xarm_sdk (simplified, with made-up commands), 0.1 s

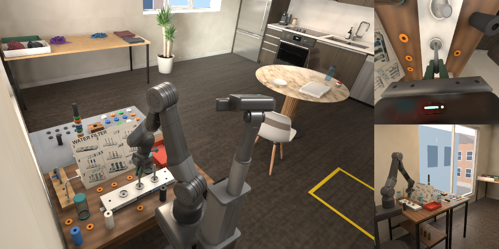R 386 112 144, -6 26 -96, -97 -24 0, 11. Base. Camera -510 480 1141, 66 -50 -56, -55 -83 8
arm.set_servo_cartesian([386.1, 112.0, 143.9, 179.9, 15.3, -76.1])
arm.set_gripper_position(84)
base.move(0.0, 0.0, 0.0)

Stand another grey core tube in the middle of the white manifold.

arm.set_servo_cartesian([386.8, 112.3, 141.3, 179.9, 15.3, -76.1])
arm.set_gripper_position(0)
